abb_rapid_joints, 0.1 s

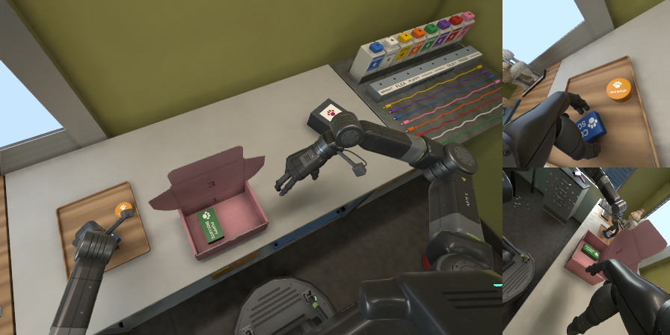R joints 79 53 -66 112 104 -72 -31, 410 -138 156, -1 -1 -100, 6 100 -1, 96, tips 15 -12 123, 24 104 125, 6 106 125, -10 40 66, -21 39 60. L joints 73 66 -78 92 48 -63 65, 550 442 34, -1 0 -100, -88 -48 0, 65, tips 15 -7 124, 24 -87 125, 6 -87 125, -10 -40 66, -22 -39 59. Torso joints 250. Base. Camera 180 170 859, 42 -26 -87, -46 -89 4
T_ROB_R: MoveAbsJ [79.0,53.3,-65.8,111.7,104.4,-72.5,-30.9], vmax, fine, tool0;
T_ROB_R: g_MoveTo 96.0;
T_ROB_R: Set_thumb [15.0,-12.5,122.9];
T_ROB_R: Set_index [23.7,104.4,124.8];
T_ROB_R: Set_middle [6.4,106.0,125.4];
T_ROB_R: Set_ring [-9.8,40.2,65.9];
T_ROB_R: Set_little [-21.4,39.2,59.7];
T_ROB_L: MoveAbsJ [72.6,66.3,-78.3,92.1,47.7,-62.9,64.6], vmax, fine, tool0;
T_ROB_L: g_MoveTo 65.3;
T_ROB_L: Set_thumb [14.9,-6.8,124.4];
T_ROB_L: Set_index [23.9,-86.9,125.4];
T_ROB_L: Set_middle [6.0,-87.4,125.0];
T_ROB_L: Set_ring [-9.9,-40.1,66.0];
T_ROB_L: Set_little [-21.6,-39.4,59.2];
Set_torso [250.5];
Set_base [0.0,0.0,0.0];

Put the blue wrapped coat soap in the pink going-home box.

T_ROB_R: Set_thumb [15.1,-12.2,122.6];
T_ROB_R: Set_index [24.0,105.8,124.1];
T_ROB_R: Set_middle [6.2,105.4,125.1];
T_ROB_R: Set_ring [-9.8,40.1,66.0];
T_ROB_R: Set_little [-21.1,39.2,59.8];
T_ROB_L: MoveAbsJ [71.6,66.0,-78.4,91.7,46.8,-61.9,65.3], vmax, fine, tool0;
T_ROB_L: g_MoveTo 65.5;
T_ROB_L: Set_thumb [14.9,-6.6,124.3];
T_ROB_L: Set_index [23.9,-87.3,125.4];
T_ROB_L: Set_middle [6.0,-87.6,125.1];
T_ROB_L: Set_little [-21.4,-39.4,58.9];
Set_base [0.0,0.1,0.0];
